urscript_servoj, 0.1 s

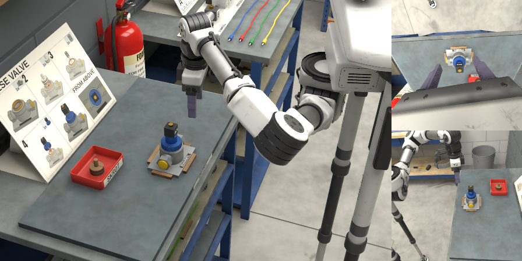R joints -72 106 61 125 -121 -102 126, 570 28 1110, 0 0 -100, 12 99 0, 74. Torso joints 640. Base. Camera 480 1257 1997, 6 -78 -62, -100 -7 0
servoj([-1.2645, 1.8581, 1.0673, 2.1848, -2.1072, -1.7876, 2.2026])
rq_move(83)
set_torso([0.640])
set_base([0.000, 0.000, 0.0000])

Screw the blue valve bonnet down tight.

halt
